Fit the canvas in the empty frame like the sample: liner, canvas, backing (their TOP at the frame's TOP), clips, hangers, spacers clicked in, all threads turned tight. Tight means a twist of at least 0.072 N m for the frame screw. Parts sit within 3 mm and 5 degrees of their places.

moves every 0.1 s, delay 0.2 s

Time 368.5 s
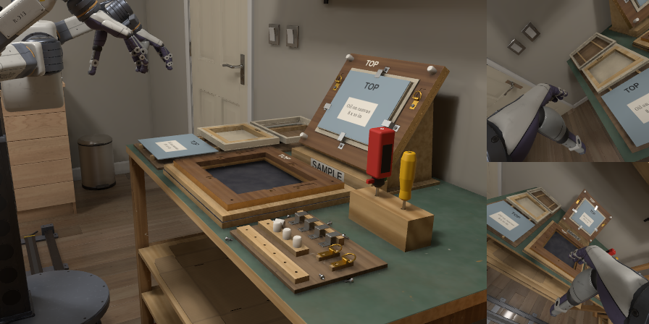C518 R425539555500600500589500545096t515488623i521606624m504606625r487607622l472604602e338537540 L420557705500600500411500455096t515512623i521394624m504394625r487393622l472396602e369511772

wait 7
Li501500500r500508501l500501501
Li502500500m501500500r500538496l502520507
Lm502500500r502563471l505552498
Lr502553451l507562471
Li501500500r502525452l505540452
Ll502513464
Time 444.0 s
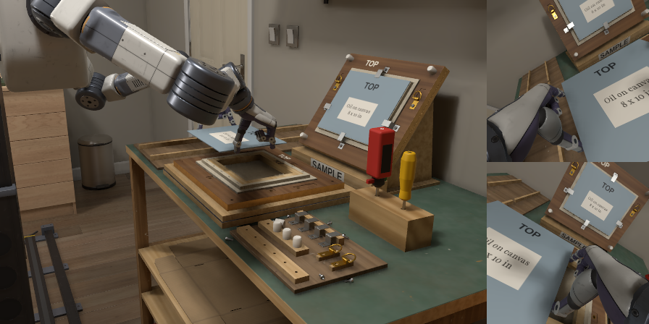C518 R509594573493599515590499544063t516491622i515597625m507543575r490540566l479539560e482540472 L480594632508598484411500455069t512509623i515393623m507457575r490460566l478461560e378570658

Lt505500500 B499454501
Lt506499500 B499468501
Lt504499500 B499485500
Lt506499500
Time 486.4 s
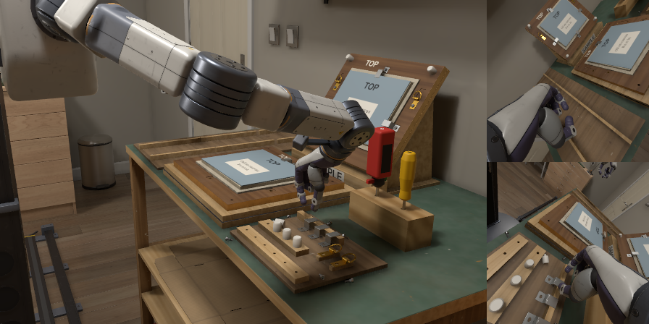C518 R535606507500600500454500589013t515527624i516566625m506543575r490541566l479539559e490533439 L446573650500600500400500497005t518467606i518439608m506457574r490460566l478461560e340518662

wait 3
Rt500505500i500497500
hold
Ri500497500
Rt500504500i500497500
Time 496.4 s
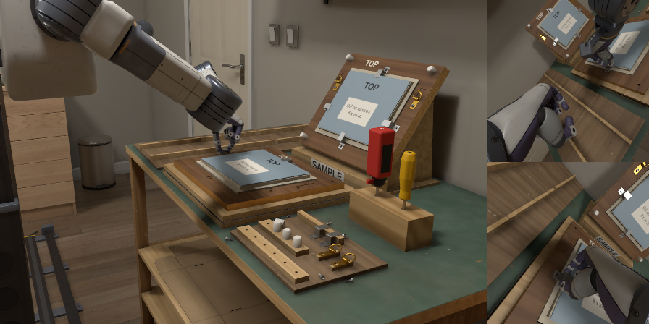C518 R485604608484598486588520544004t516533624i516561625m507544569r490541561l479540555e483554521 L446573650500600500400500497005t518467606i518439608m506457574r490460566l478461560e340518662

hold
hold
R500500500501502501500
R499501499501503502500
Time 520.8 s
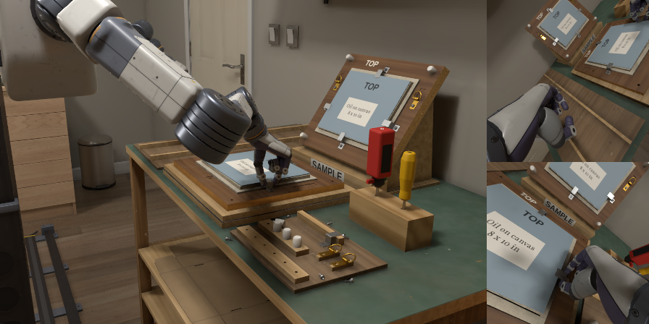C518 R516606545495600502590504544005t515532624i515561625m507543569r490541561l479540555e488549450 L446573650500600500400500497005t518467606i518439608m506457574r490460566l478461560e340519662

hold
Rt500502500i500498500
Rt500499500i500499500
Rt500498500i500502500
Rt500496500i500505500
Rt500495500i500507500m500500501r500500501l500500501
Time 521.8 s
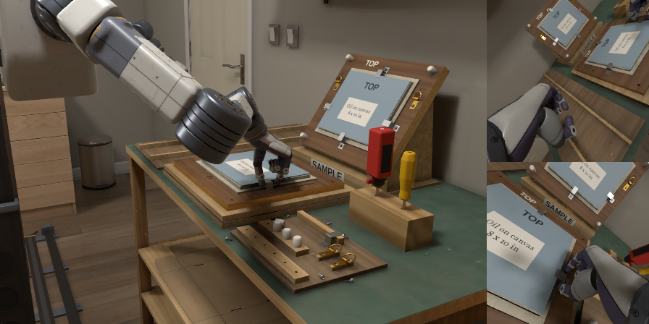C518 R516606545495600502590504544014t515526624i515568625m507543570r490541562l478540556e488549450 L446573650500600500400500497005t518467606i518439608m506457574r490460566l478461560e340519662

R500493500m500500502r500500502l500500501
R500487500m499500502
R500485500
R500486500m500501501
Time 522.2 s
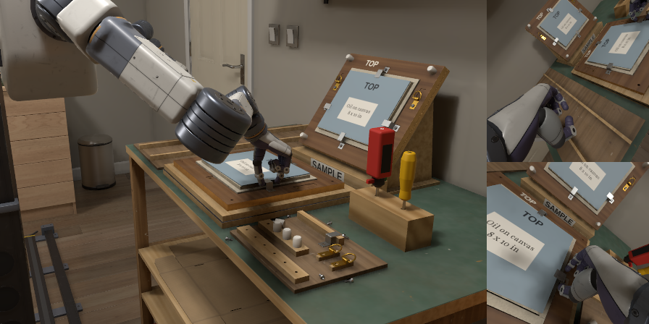C518 R516605545495600502590504544015t515525624i515569625m507543573r490540565l478539559e488548450 L446573650500600500400500497005t518467606i518439608m506457574r490460566l478461560e340519662

R500490500
R500494500
R500497500
hold
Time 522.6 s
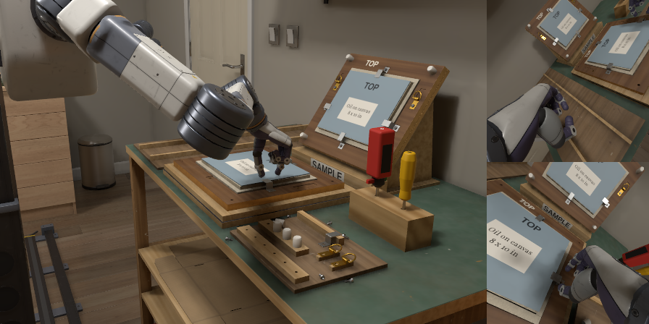C518 R516600545495600502590504544016t515525624i515569625m506543574r490540566l478539559e489547449 L446573650500600500400500497005t518467606i518439608m506457574r490460566l478461560e340519662

hold
hold
hold
R505496491500495499500t500503499i500497499l501500500
R509493481500489499500t500505499i500495499m500500497r500500498l501500498
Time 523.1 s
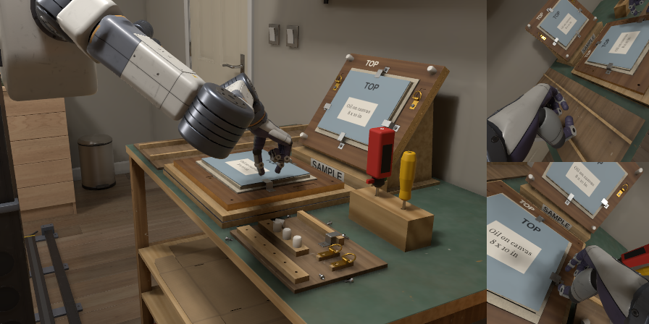C518 R516599545495600502590504544016t515525624i515569625m507544574r490540566l478539559e489547449 L446573650500600500400500497005t518467606i518439608m506457574r490460566l478461560e340519662

R514495471500480500500t500502500i500498500m499500500r499500500l501500500
R515499466500472500500t500502500i500498500m500500498r500500498l500500499
R517500464500469499500t500497501i499502501m500500502r500500501l500500501
R516499466501469499500t500502500i500497500m501500500r501500500e495464475
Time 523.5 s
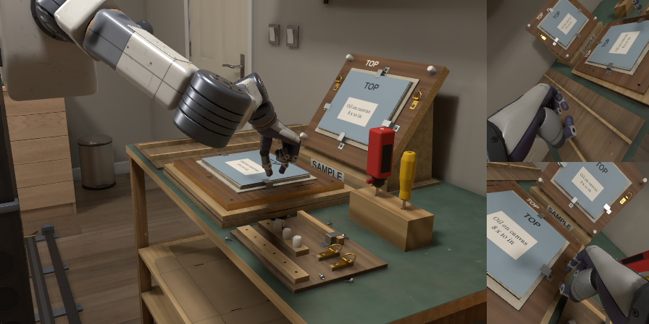C518 R520597536495600500578504562011t515528624i516566625m506543573r490540565l479539558e488540441 L446573650500600500400500497005t518467606i518439608m506457574r490460566l478461560e340519662

R516499468501470499500t500499500i500501500m500500502r500500501
R516499469501472499500r500500501
R515501470500473499500
R516500469500472499500
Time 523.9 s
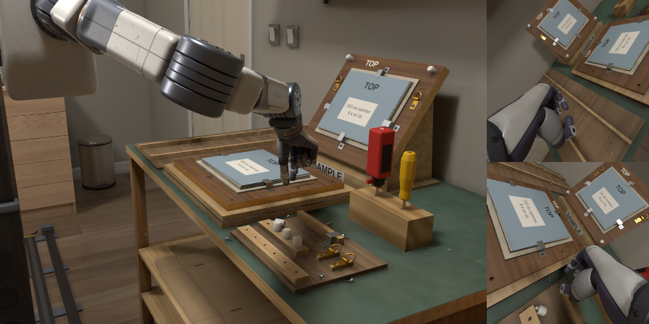C518 R527597522497600499545502589011t515528624i516566625m507543574r490540565l479539559e485526430 L446573650500600500400500497005t518467606i518439608m506457574r490460566l478461560e340518662

R515500468501471500500
R516500466501470500500
R517501464501467499500
R518503463501467499500
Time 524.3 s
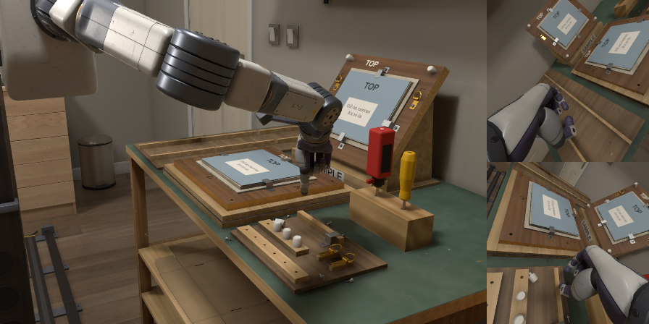C518 R534597509498600499506501600013t515527624i516567625m506544575r490540566l479539559e484523427 L446573650500600500400500497005t518467606i518439608m506457574r490460566l478461560e340518662

R516509466501472499500
R513515472501479500500
R509519480500487500500
R507518487499494500500
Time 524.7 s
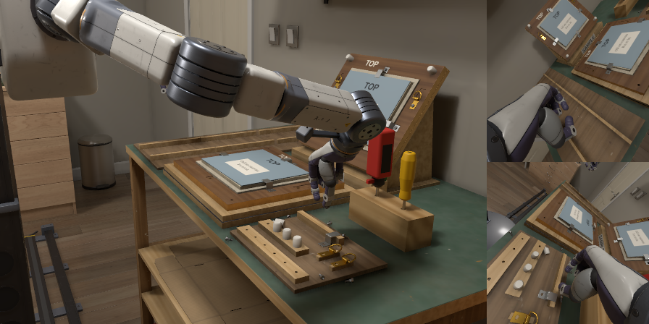C518 R541599494500600501465500594013t515527624i516567625m506544575r490540566l479539559e487527432 L446573650500600500400500497005t518467606i518439608m506457574r490460566l478461560e340518662

R504514491499497499500
R502510495
R501505497
hold
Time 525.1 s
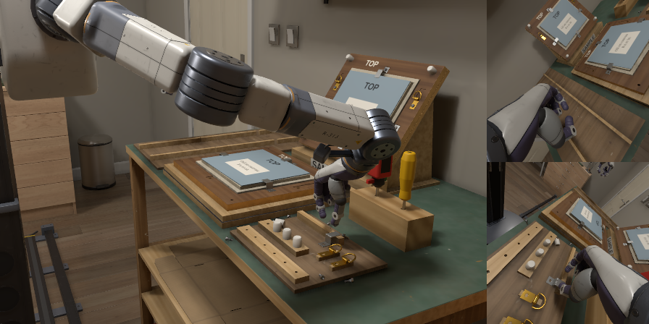C518 R543606489500600500456500590013t515527624i516567625m506544575r490540566l479539559e489531436 L446573650500600500400500497005t518467606i518439608m506457574r490460566l478461560e340518662

hold
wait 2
R501504501
R501510501
R501515501500499501500e504504508
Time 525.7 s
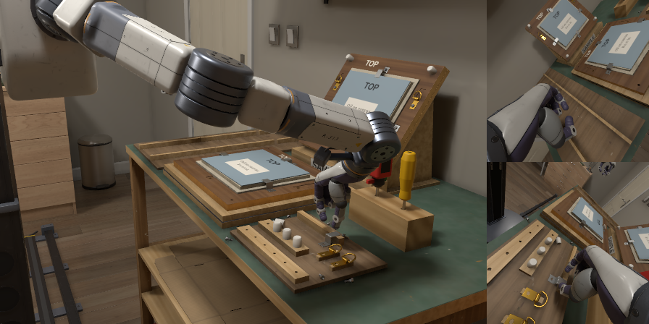C518 R544607488500600500456500590013t515527624i516567625m506544575r490540566l479539559e489531436 L446573650500600500400500497005t518467606i518439608m506457574r490460566l478461560e340518662

R501516501
R501513500
R499510500
R499506500
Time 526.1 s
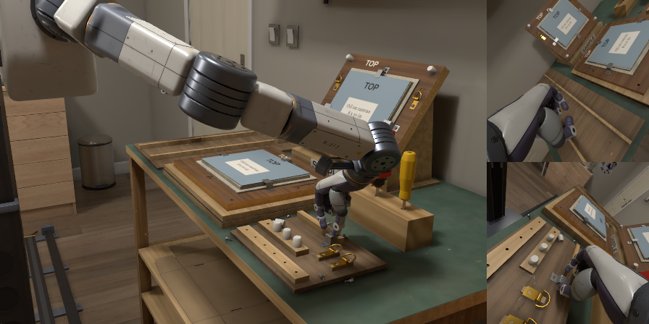C518 R544612489500600500455500590013t515527624i516567625m506544575r490540566l479539559e490533439 L446573650500600500400500497005t518467606i518439608m506457574r490460566l478461560e340519662

R500502500
hold
Rt500504500i500496500
hold
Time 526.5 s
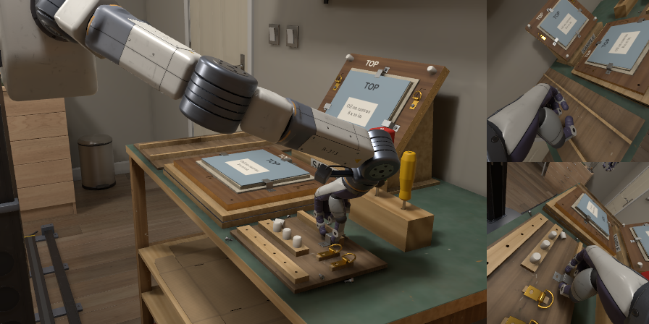C518 R544615488500600500455500590013t515527624i516567625m506544575r490540566l479539559e490535441 L446573650500600500400500497005t518467606i518439608m506457574r490460566l478461560e340519662

Ri500496500
Rt500503500i500496500
Rt500503500i500496500
Rt500503500i500497500
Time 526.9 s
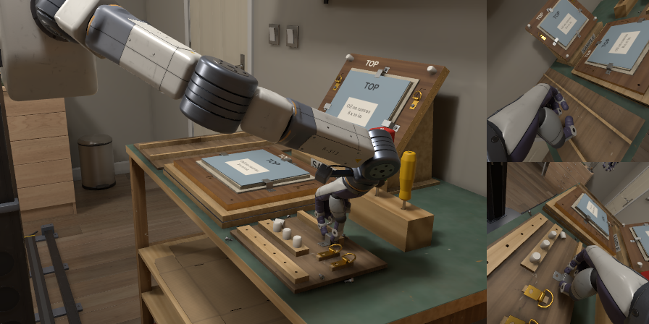C518 R544615489500600500455500589007t515531624i516563625m506544575r490540566l479539559e491535441 L446573650500600500400500497005t518467606i518439608m506457574r490460566l478461560e340519662

Ri500497499m500500499r500500499
Rt500503499i500496499m500500497r500500497l500500498
Rt501505499i501494499
Rm500500497r500500497l500500497
Rm500500497
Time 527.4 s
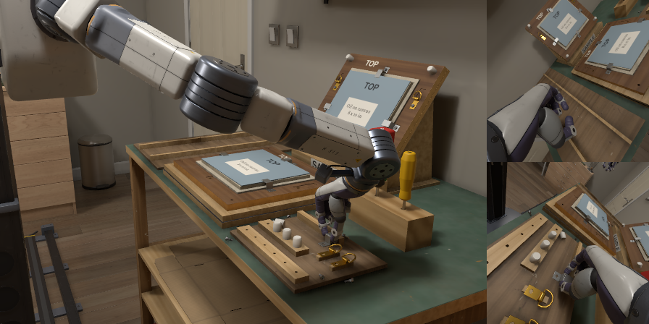C518 R544615489500600500455500589006t515531624i515561626m507544573r490540564l479539558e491534441 L446573650500600500400500497005t518467606i518439608m506457574r490460566l478461560e340519662

Rt500505499m500500497r500501498l500501498
hold
hold
R499489501
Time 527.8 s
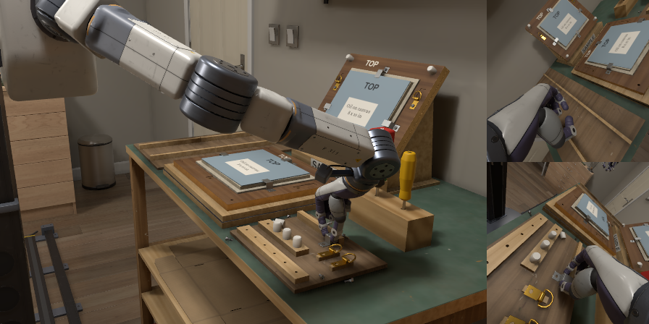C518 R544615489500600500455500589005t515531625i516560626m507544569r490541562l478540555e491534441 L446573650500600500400500497005t518467606i518439608m506457574r490460566l478461560e340519662

R498477502
R497464504
R494459507
R486465518499500499500
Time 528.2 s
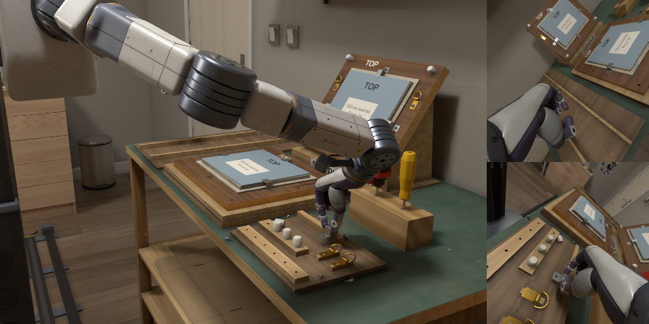C518 R544609489500600500455500590005t515531625i516561626m507544569r490541561l478540555e490532438 L446573650500600500400500497005t518467606i518439608m506457574r490460566l478461560e340519662

R475477531498500499500
R465489544497500498500e498492494
R460496551497500498500
R456500555497500498500
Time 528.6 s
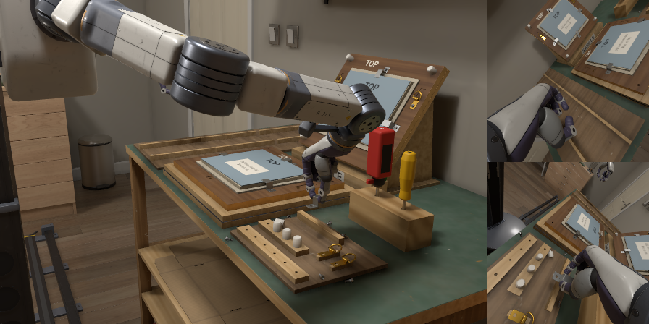C518 R536596498501600498455502589005t515531625i516561626m507544569r490541561l478540555e488526433 L446573650500600500400500497005t518467606i518439608m506457574r490460566l478461560e340519662

R456500555497500498500
R457500554497500498500
R456500555497500498500e514510525
R456500555497500498500e516511531
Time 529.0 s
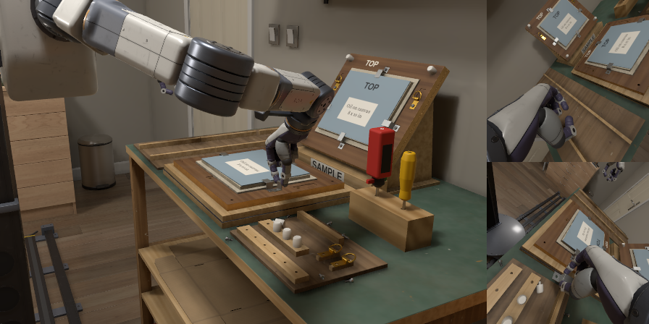C518 R518595520505600493455509589005t515531625i516561626m507544569r490541561l478540555e489527435 L446573650500600500400500497005t518467606i518439608m506457574r490460566l478461560e340519662

R457499554497500498500e516513536
R457500554497500498500e516516543
R457500553497500498500
R460503550497500498500
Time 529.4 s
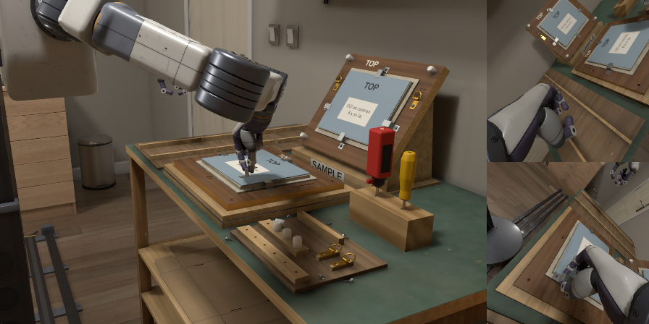C518 R500595543508599488455515588005t515531625i516561626m507544569r490541561l478540555e496532447 L446573650500600500400500497005t518467606i518439608m506457574r490460566l478461560e340519662

R464507545498500498500
R474512533
R483515521499500499500
R490514511
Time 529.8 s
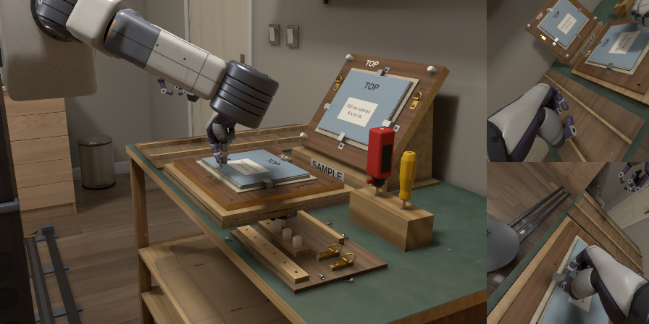C518 R484597563511598484456519588005t515531625i516561626m507544569r490541561l478540555e500539468 L446573650500600500400500497005t518467606i518439608m506457574r490460566l478461560e340519662

R494511507
R497506503
R499502501
hold
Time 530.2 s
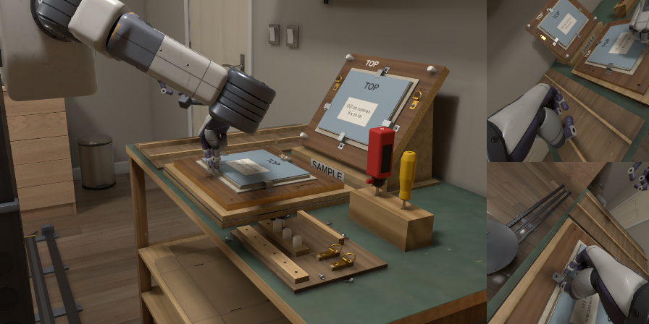C518 R480603568512598483456521587005t515531625i516561626m507544569r490541561l478540555e499544476 L446573650500600500400500497005t518467606i518439608m506457574r490460566l478461560e340519662

hold
hold
R501501500501501501500
R501503500501502501500
R501504499500503501500
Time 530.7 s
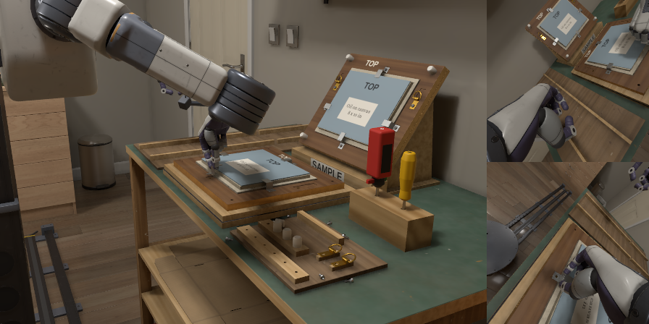C518 R480603568512598483456520587005t515531625i516561626m507544569r490541561l478540555e499544476 L446573650500600500400500497005t518467606i518439608m506457574r490460566l478461560e340519662

R501504500500503501500
R502503501
R503502501
R502501501
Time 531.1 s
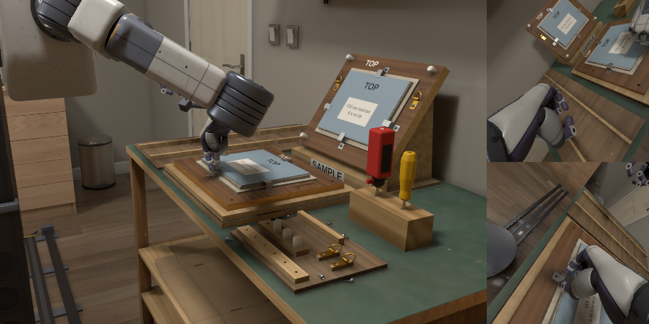C518 R480605568509598483459519589005t515531625i516561626m507544569r490541561l478540555e498545475 L446573650500600500400500497005t518467606i518439608m506457574r490460566l478461560e340519662

hold
R500501500
R499502501
R499502502
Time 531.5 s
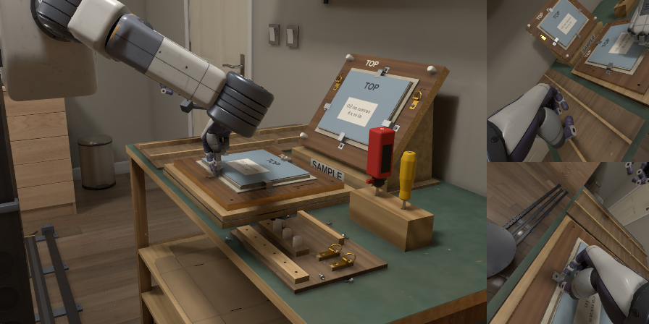C518 R481605568509598484459519589005t515531625i516561626m507544569r490541561l478540555e498545475 L446573650500600500400500497005t518467606i518439608m506457574r490460566l478461560e340519662

R499501502501500500500
R500500501503500501500
R500500499504500502500
R501500498505500502500
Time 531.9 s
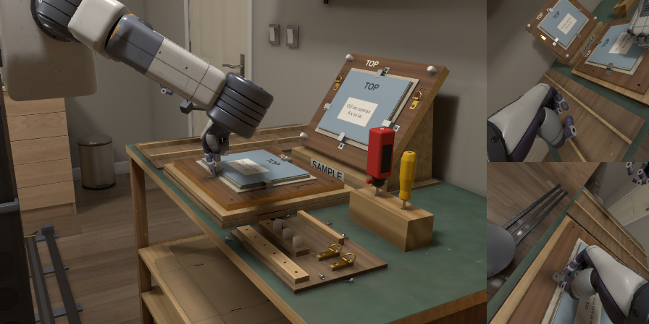C518 R480606569509598485459518589005t515531625i516560626m507544569r490541561l478540555e498546475 L446573650500600500400500497005t518467606i518439608m506457574r490460566l478461560e340519662

R501500498506500503500
R501500498506500503500t502505499r500500499
R501500498506500503500
R500501498506500503500
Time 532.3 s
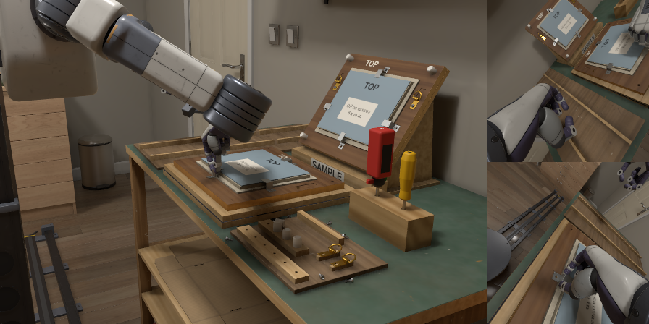C518 R481606568506600492459510591005t515531625i516560626m507544569r490541561l478540555e497546471 L446573650500600500400500497005t518467606i518439608m506457574r490460566l478461560e340519662

R501501498505500503500
R500501499505500503500
R500501499505500502500
R499500498504500502500
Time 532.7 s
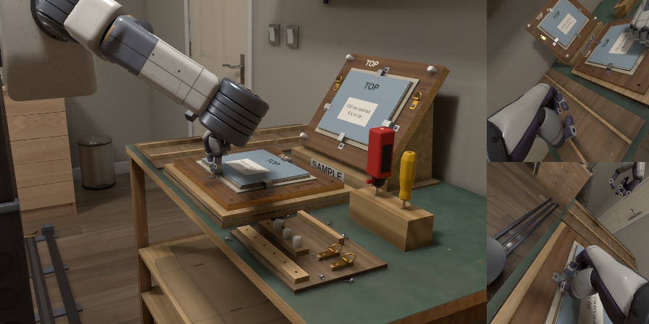C518 R481606568502600500458501591006t516531625i516560626m507544569r490541560l478540555e496547467 L446573650500600500400500497005t518467606i518439608m506457574r490460566l478461560e340519662

hold
R499501499
R499501500
hold
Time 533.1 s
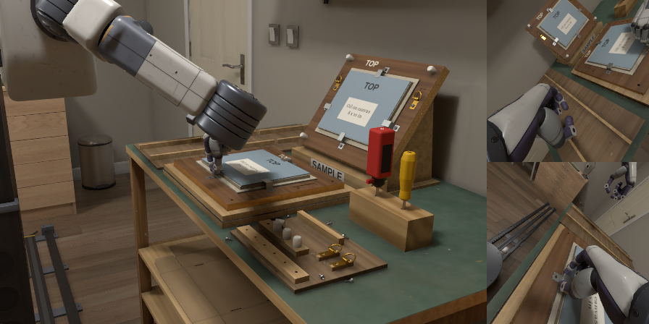C518 R481606568499600505458496591006t516531625i516560626m507544569r490541560l478540555e495547464 L446573650500600500400500497005t518467606i518439608m506457574r490460566l478461560e340519662

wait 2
Rt500503499i500498499
Rt500499500i500499500
Rt500498500i500502500
Rt501496500i500504500
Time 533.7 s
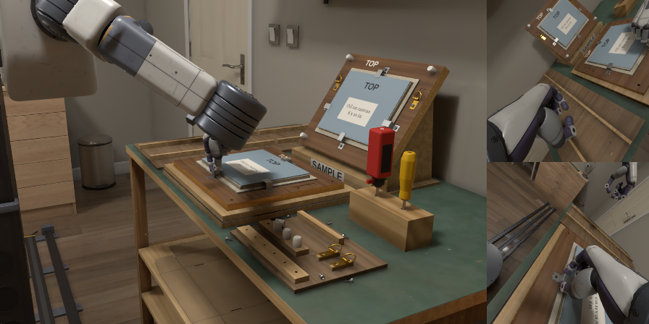C518 R480606568499600504458496591007t515530625i516560626m507544569r490541560l478540555e495548464 L446573650500600500400500497005t518467606i518439608m506457574r490460566l478461560e340519662

Rt500492500i499510500m500500501r500500501l500500501
Rt500495500i499508500m500500502r500500502l500499502
Rt499498500m500499503r500499503l501499503
Ri500500499m500499503r500499503l501499503
Rt500501500m500500502
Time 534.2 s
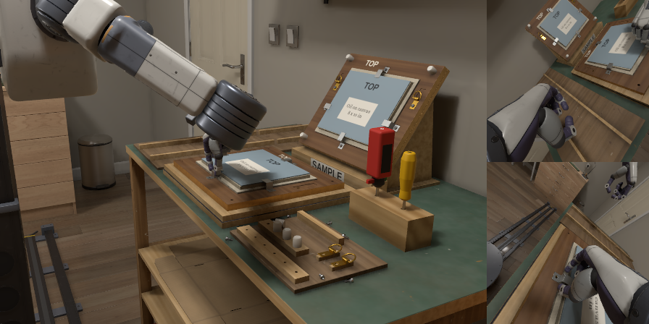C518 R480606568499600504458496591017t515523625i515569626m507544570r490541561l478540556e495548464 L446573650500600500400500497005t518467606i518439608m506457574r490460566l478461560e340519662

Rm500500502r500500502
R500497500l500500501
R500492500m499500501
R500488500
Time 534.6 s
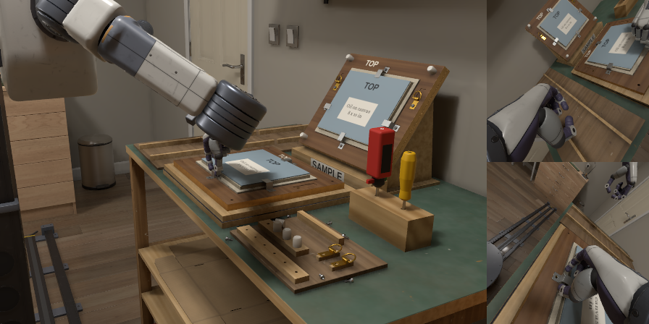C518 R480606568499600504458496591016t515524625i515569625m507543573r490540565l479539559e495548464 L446573650500600500400500497005t518467606i518439608m506457574r490460566l478461560e340519662

R501486500m500501501e505491500
R501486500
R500489500
R500494500
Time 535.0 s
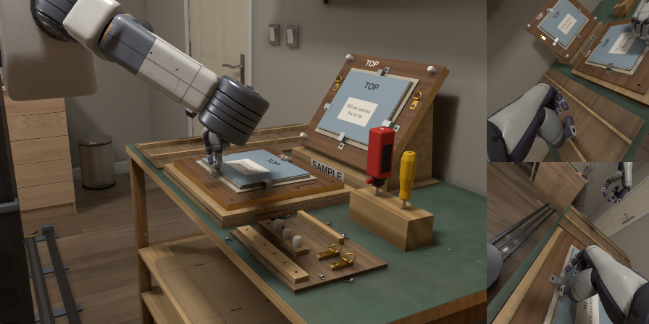C518 R480601568499600504458496591016t515524625i515569625m506543574r490540565l479539559e496546464 L446573650500600500400500497005t518467606i518439608m506457574r490460566l478461560e340519662

R500497500
hold
hold
hold
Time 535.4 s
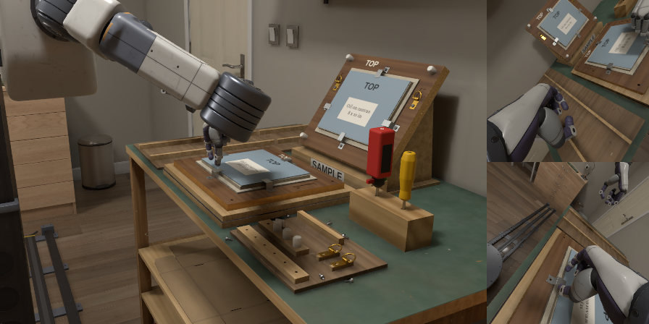C518 R480599568499600504458496591016t515524625i515569625m507544574r490540565l479539559e496544463 L446573650500600500400500497005t518467606i518439608m506457574r490460566l478461560e340519662

hold
R500499500
R500498500
R500498500
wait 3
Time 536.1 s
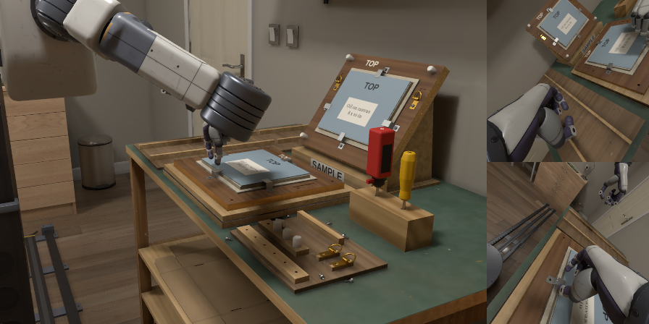C518 R480598568499600504458496591017t515524625i515569625m507544574r490540565l479539559e497544463 L446573650500600500400500497005t518467606i518439608m506457574r490460566l478461560e340519662

Rt500497500i499505501
Rt500486501i499517502
Rt500473501i500527501
Rt500469498i501528498
Rt500477497i501519497
hold
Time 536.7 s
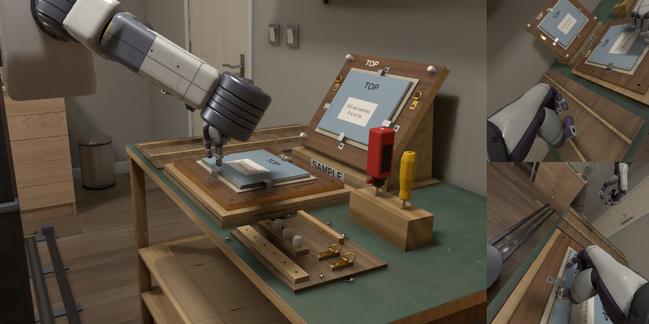C518 R480598567499600504458496591039t515510626i514586627m507544574r490540565l479539559e497544463 L446573650500600500400500497005t518467606i518439608m506457574r490460566l478461560e340519662

hold
Ri500502499
hold
Ri500503499
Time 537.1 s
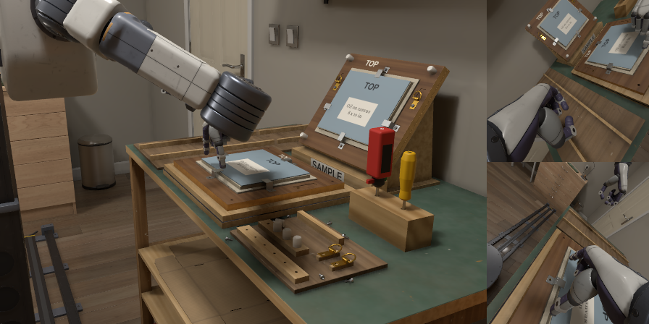C518 R480598567499600504458496591070t515488623i515603625m507544574r490540565l479539559e497544463 L446573650500600500400500497005t518467606i518439608m506457574r490460566l478461560e340519662

hold
hold
hold
hold
